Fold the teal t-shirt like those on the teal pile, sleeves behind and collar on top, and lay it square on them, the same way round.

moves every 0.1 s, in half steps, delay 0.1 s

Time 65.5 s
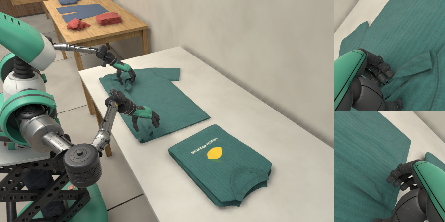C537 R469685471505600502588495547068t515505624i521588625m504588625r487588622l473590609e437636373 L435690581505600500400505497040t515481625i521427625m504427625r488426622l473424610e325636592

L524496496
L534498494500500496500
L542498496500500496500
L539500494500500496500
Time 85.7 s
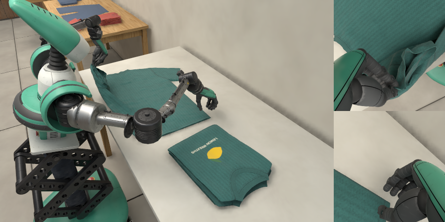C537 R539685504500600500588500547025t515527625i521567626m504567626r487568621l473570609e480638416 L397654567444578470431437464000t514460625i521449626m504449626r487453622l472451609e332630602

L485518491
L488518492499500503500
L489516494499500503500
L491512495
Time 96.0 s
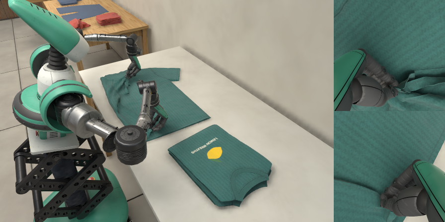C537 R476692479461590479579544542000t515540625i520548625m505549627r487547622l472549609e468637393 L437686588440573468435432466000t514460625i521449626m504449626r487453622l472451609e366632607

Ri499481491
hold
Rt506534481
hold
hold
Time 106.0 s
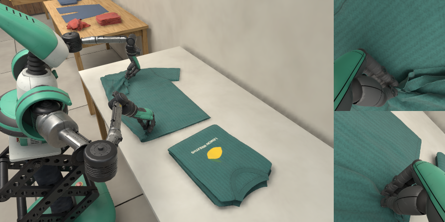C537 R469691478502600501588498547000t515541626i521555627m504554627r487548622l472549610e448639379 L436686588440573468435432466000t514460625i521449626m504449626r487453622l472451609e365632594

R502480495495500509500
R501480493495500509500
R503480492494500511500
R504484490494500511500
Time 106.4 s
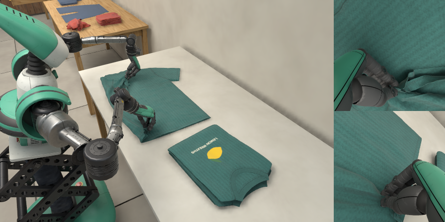C537 R469688476496600498588504547000t515541626i521555627m504554627r487548622l472549610e448637380 L436686588440573468435432466000t514460625i521449626m504449626r487453622l472451609e365632594

R504486490496500510500
R505488487495500509500
R505490487495500509500
R504494490496500506500
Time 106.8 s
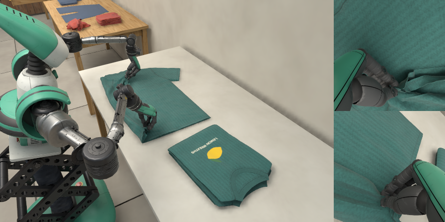C537 R470685474489599494588513546000t515541626i521555627m504554627r487548622l472549610e448636379 L436686588440573468435432466000t514460625i521449626m504449626r487453622l472451609e365632594

R501496493
hold
hold
hold
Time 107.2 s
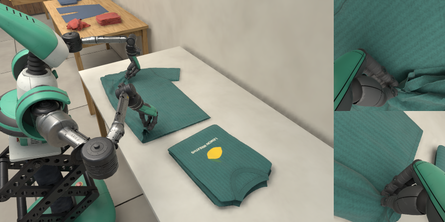C537 R470685473487599493587515546000t515542625i521555627m504554627r487548622l472549610e447636379 L436686588440573468435432466000t514460625i521449626m504449626r487453622l472451609e365632594

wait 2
R500500500499500503500 L498494501
R501500497 L496488500
R500498496500500504500 L493482499
R500498494498500505500 L492480497501500497500
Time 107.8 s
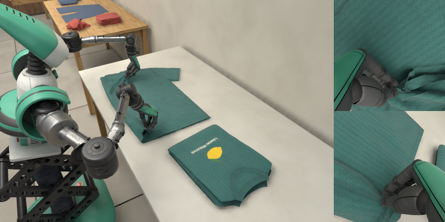C537 R470685472485599492587517546000t515542625i521555627m504554627r487548622l472549610e447636379 L436684588440573468435432466000t514460625i521449626m504449626r487453622l472451609e364632594

R500498494498500505500 L490476498
R500498494496500506500 L488474498
R501498491496500506500 L488472497
R501498491497500508500 L485472495501500497500
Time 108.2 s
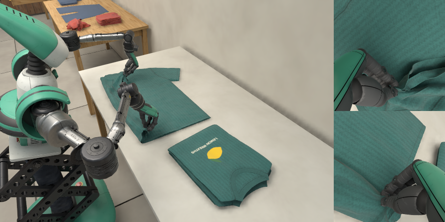C537 R470684471481598490586521546000t515542625i521555627m504554627r487548622l472549610e447636379 L434679587441574469434433465000t514460625i521449626m504449626r487453622l472451609e361630595

R499498492497500508500 L484472494
R497496493497500508500 L482472494501500497500
R497496493496500506500e502490504 L482474493
R499498492496500506500 L480476493501500497500
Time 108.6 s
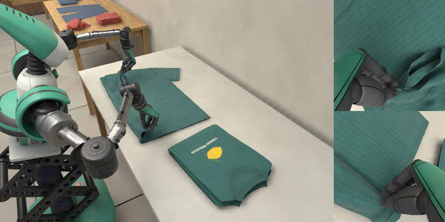C537 R470684469476596488585527545000t515542625i521555627m504554627r487548622l472549610e447635379 L430674586442576469433435465000t514460625i521449626m504449626r487453622l472451609e357629596

R497498493496500506500 L479476491
R497498493497500508500 L479478491501500497500
R498496494496500506500 L481482491
R498496496496500506500 L484484492502500499500
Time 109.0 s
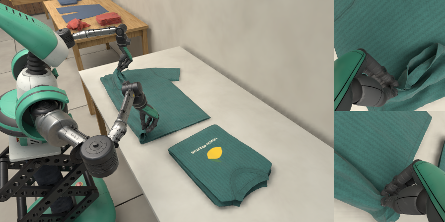C537 R469683468472595485584532544000t515542625i521555627m504554627r487548622l472549610e448634379 L426670584444577470432436464000t514460625i521449626m504449626r487453622l472451609e353628597

R497498497 L486488493
R498498496499500503500 L490490496
R498498496499500503500 L492494497499500498500
hold
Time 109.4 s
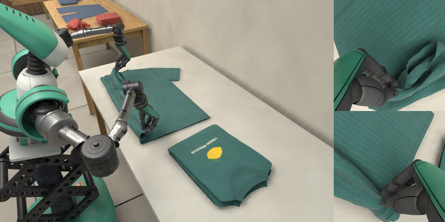C537 R469683467470594484583534544000t515542625i521555627m504554627r487548622l472549610e448634379 L424668583444578471431437464000t514460625i521449626m504449626r487453622l472451609e350628597

hold
hold
R500500500
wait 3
L500498500
hold
R500500500 L503502501
R501502502499500503500 L509506505501500502500
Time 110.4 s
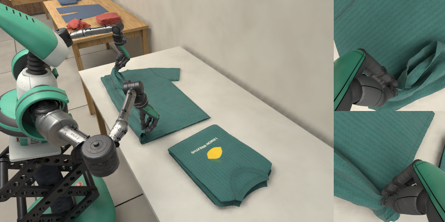C537 R469683467469594484583535544000t515542625i521555627m504554627r487548622l472549610e448634380 L424668583444578470431437464000t514460625i521449626m504449626r487453622l472451609e350628597

R503506501498500505500 L514512507
R504508500498500505500 L517516510499500503500
R504508500496500506500 L520522511499498503500
R503508503496500506500 L520524511
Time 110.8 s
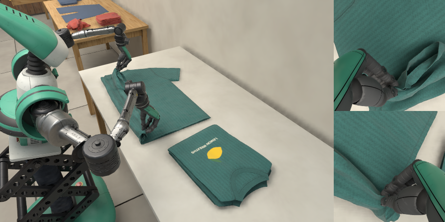C537 R469684467467593483582537543000t515542625i521555627m504554627r487548622l472549610e449635381 L427670585443577470432436464000t514460625i521449626m504449626r487453622l472451609e354629597

R503510503497500508500 L522526510499500503500
R505512502497500508500 L520530511e526502495
R505512502496500506500 L520532511499500503500
R503512501498500505500 L517532510
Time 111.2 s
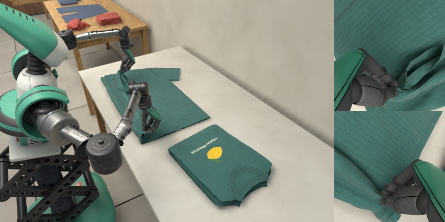C537 R470686468463591481580542543000t515542625i521555627m504554627r487548622l472549610e450635383 L431675587442575469433434465000t514460625i521449626m504449626r487453622l472451609e358630596

R501510502497500503500 L515532509499500503500
R503510501497500503500 L514532507
R503508503497500503500 L511530506499500503500
R503508501 L509528505
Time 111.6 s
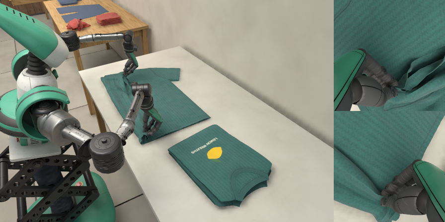C537 R470688468460589479579546542000t515542625i521555627m504554627r487548622l472549610e452636384 L434682589441574469435433465000t514460625i521449626m504449626r487453622l472451609e362631595

R501506502499500503500 L506524504
R500506500 L505520502500500500500
L503514501
R500502500
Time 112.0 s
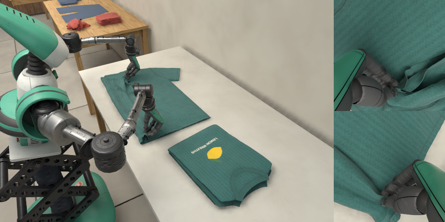C537 R471690468458588478578548541000t515542625i521555627m504554627r487548622l472549610e452637385 L436688590440573468435432465000t514460625i521449626m504449626r487453622l472451609e364634594

hold
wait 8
Rt504536482i498477490m501488493l500501500 Lt505466482i498521490m501509495r500499500l500499500
Rt502520491i499488495m501496496r500507500l499506500 Lt503481491i499506498m500500498r500493500l498494501
Rt500496498i500506499m501508498r500513501l498518501 Lt502503498i500493500m500489500r499485500l499484501
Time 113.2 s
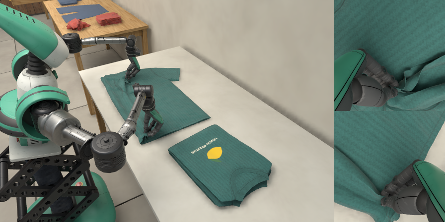C537 R471690468458588478578547541000t515542625i521555627m503554627r487548622l472549610e452637385 L436688590440574468435432465000t514459625i521448626m504449626r487453622l472451609e364634594

Rt499483499i500511499m501513498r500515500l500518500 Lt501514500i500486500m500489500r500484500l500483500
Rt500481499i500515499m500513499r501509499 Lt501517501i500484500m500486500l501489500
Ri500509499m500508500r500508499l501506499 Li500488499r501492500l501493499
Rt500495500i500502499m500502500r500506500l501503499 Lt500505500i500496499m500495500
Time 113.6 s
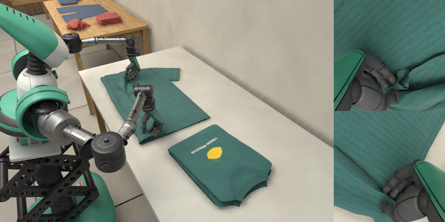C537 R471690468458588478578548541025t515528624i521568626m504567625r488562622l472568610e452637385 L436688590440574468435432465023t515472624i521434626m504435625r487436622l472434610e364634594

Rt500500501
Lt500499500i500501500
Ll500499500
Rt500501500
hold
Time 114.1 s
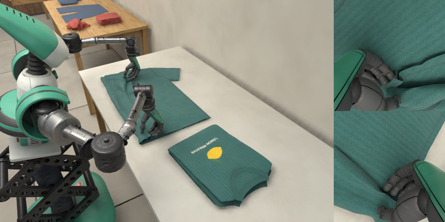C537 R471690468458588478578548541027t515526625i521568625m504567625r487568622l473570609e452637385 L436688590440574468435432465026t515474624i521432625m504432625r488433622l472430609e364634594

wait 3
R503498501 L503498501
R505498502 L505498502
R506498504 L508496503
R509496505502500499500 L510494502501500497500
R511494506 L512492503503500497500
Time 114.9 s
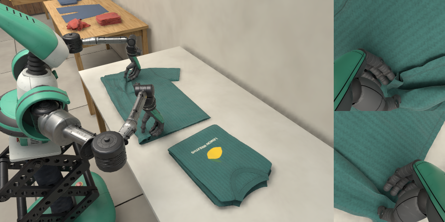C537 R472690469458588478578547541027t515526625i521568625m504567625r487568622l473570609e453637386 L437687590440574468435433465026t515474624i521432625m504432625r488433622l472430609e365634594

R516492506501500497500 L516490506502500495500
R517490510500500496500 L521490509504500494500
R522488510502500495500 L524488510503500492500
R523486512502500495500 L526486511505500491500
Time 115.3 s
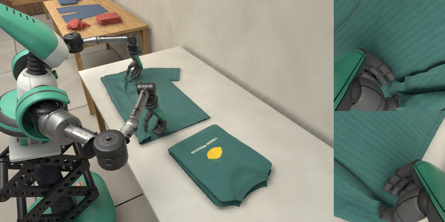C537 R476688471460589479579545542027t515526625i521568625m504567625r487568622l473570609e454636388 L441686592443577470432436464026t515474624i521432625m504432625r488433622l472430609e367633593

R527484513504500494500 L531482511506502489500
R531480517505500491500 L535478511507504486500e508484494
R538472519507500486500 L541470515509508481500
R543464521508500484500e506486508 L549464518511512476500
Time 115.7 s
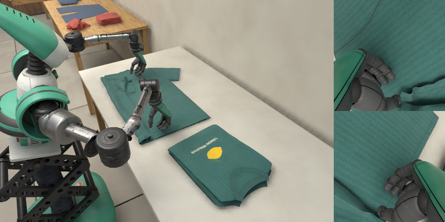C537 R481685474464591481581541543027t515526625i521568625m504567625r487568622l473570609e455636390 L447682594449582474427443463026t515474624i521432625m504432625r488433622l472430609e369631592

R548462521511500480500e504484509 L554464521514514470500
R551464524510500478500 L557468522513514469500
R552474526510500478500 L557474522511514469500
R553486528509500481500 L557488522510514472500
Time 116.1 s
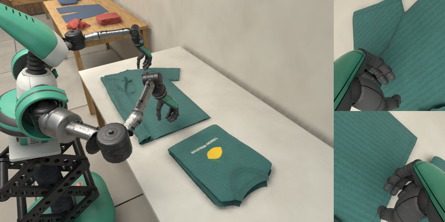C537 R493678480479597489586524545027t515526625i521568625m504567625r487568622l473570609e457633392 L460675599466593487413464467026t515474624i521433625m504432625r488433622l472430609e371629591

R555494529510500483500 L558494524509512475500
R555498527509500485500 L558500524508512477500
R552502526507500486500 L555502522506510478500
R550504527505500487500 L554504521506510478500
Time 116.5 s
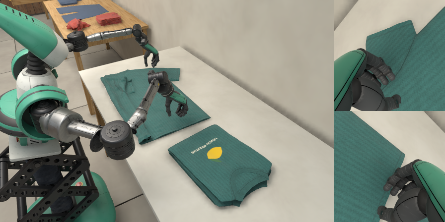C537 R504677485489599494588513547027t515526625i521568625m504567625r487568622l473570609e459635397 L473675604481598494406480473026t515474624i521433625m504432625r488433622l472430609e375631589

R550506527506500489500 L552506520505508481500
R547508524506502489500e509500522 L549510518506508482500
R544508523505502491500 L545510518505508485500
R541508520505500491500 L539510516503508488500
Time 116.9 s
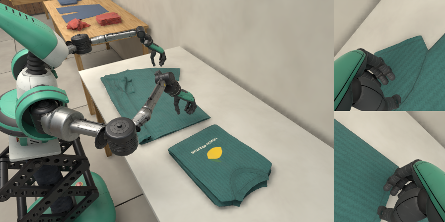C537 R514679491496600498589505546027t515526625i521568625m504567625r487568622l473570609e461635402 L483677608493600498403493478026t515474624i521433625m504432625r488433622l472430609e381633586

R534508518503500492500 L534508514502506488500
R528510514503500492500 L529508512502504490500
R516506508 L518506507
hold
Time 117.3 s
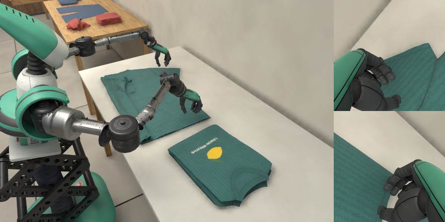C537 R520681494500600500588500547027t515526625i521568625m504567625r487568622l473570609e462637405 L489679611499600500402499481026t515474624i521433625m504432625r488433622l472430609e386635582

hold
hold
hold
hold
B504500500
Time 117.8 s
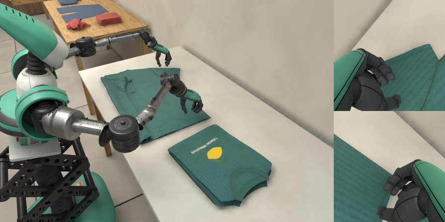C537 R520681494500600500588500547027t515526625i521568625m504567625r487568622l473570609e462637405 L489679611499600500402499481026t515474624i521433625m504432625r488433622l472430609e386635582

B511500500
B520500500
L503504503500500500500 B526500500
B530500501
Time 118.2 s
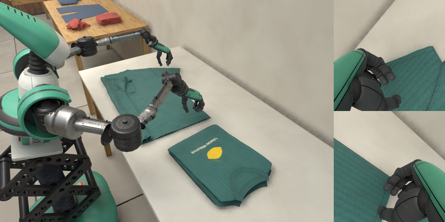C537 R524680496500600500588500547027t515526625i521568625m504567625r487568622l473570609e468637408 L493678613499600500402499481026t515474624i521433625m504432625r488433622l472430609e392635585

B530500501
B527500500
B521500500
B513500500
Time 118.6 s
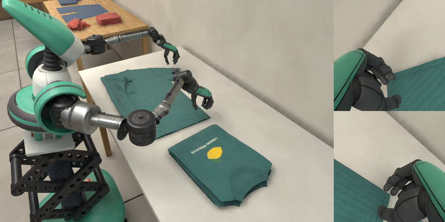C537 R535681502500600500588500547027t515526625i521568625m504567625r487568622l473570609e477637413 L504679619499600500402499481026t515474624i521433625m504432625r488433622l472430609e401635590

hold
hold
hold
hold
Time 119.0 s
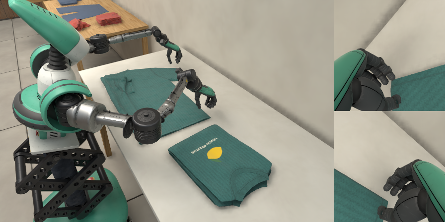C537 R537681503500600500588500547027t515526625i521568625m504567625r487568622l473570609e478636414 L506679620499600500402499481026t515474624i521433625m504432625r488433622l472430609e402635591

hold
hold
hold
hold
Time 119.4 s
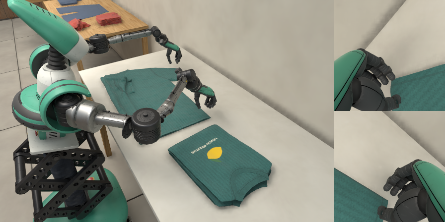C537 R537681503500600500588500547027t515526625i521568625m504567625r487568622l473570609e479637414 L506679620499600500402499481026t515474624i521433625m504432625r488433622l472430609e402635591

R499504498 L502506499
R500512500 L506514500500502500500
R499520498501500497500 L508522499
R499520498 L510524498499504498500
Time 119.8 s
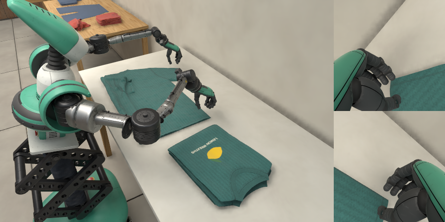C537 R537682503500600500588500547027t515526625i521568625m504567625r487568622l473570609e478637414 L506681620499600500402499482026t515474624i521433625m504432625r488433622l472430609e404636590

R499522498501500497500 L510528498
R497522499501500497500 L510528498500504500500
R497520499 L510524498
R499514498 L508518499502502499500
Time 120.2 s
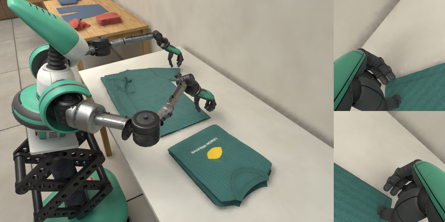C537 R537687503502600501588498547027t515526625i521568625m504567625r487568622l473570609e478639413 L509686620499600500401499484026t515474624i521433625m504432625r488433622l472430609e407639587

R500508500502500499500
hold
hold
hold
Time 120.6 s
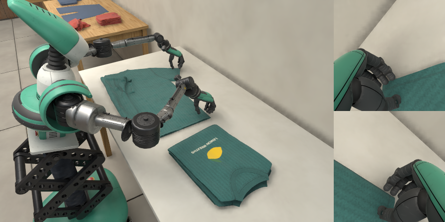C537 R537689503503600502588497547027t515526625i521568625m504567625r487568622l473570609e478640412 L509688620500600500401500485026t515474624i521433625m504432625r488433622l472430609e407639586

hold
L500500500
R500504500 L500504500
R500508500 L500508500
R500512500 L500510500
R502510499 L500510500499500498500
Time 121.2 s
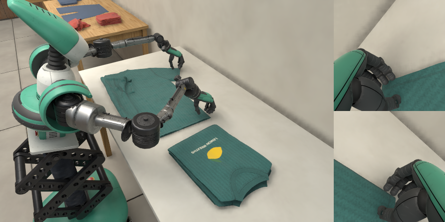C537 R537690503502600502588497547027t515526625i521568625m504567625r487568622l473570609e478640412 L509689620500600500401500484026t515474624i521433625m504432625r488433622l472430609e408640586

R499510498 L500510500
R499510498 L500510500
R500510500 L500510500
R502508499
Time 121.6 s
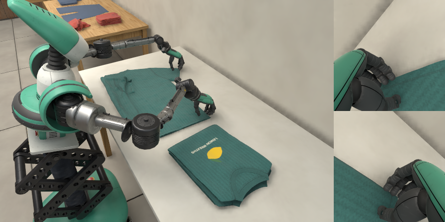C537 R537692502503600502588497547027t515526625i521568625m504567625r487568622l473570609e478641412 L510691620501600500401501484026t515474624i521433625m504432625r488433622l472430609e408641586

hold
hold
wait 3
R498500501 L500502500
R498502501
